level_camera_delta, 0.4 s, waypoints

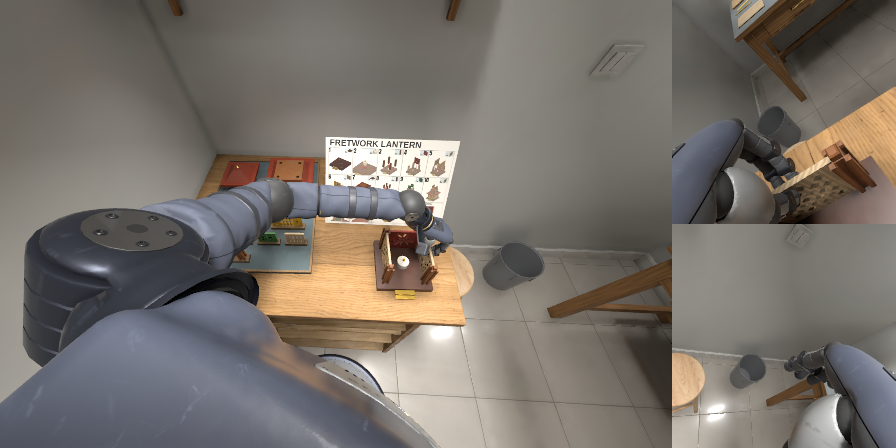R 513 236 154, 0 100 0, 57 0 82, 96, tips 15 -12 123, 21 106 124, 4 106 125, -13 107 122, -28 104 102. L 273 650 343, 0 100 -1, -100 0 -1, 1, tips 15 -39 124, 24 -55 125, 6 -55 125, -10 -43 56, -22 -41 51. Base. Head 35 56. Camera 767, 0 83 56, 100 0 0

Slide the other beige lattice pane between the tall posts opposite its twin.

R500500500t500500500 L500501499500500500504t500503500i500497500m500498500r500500500l501501501 B500500500 E499500
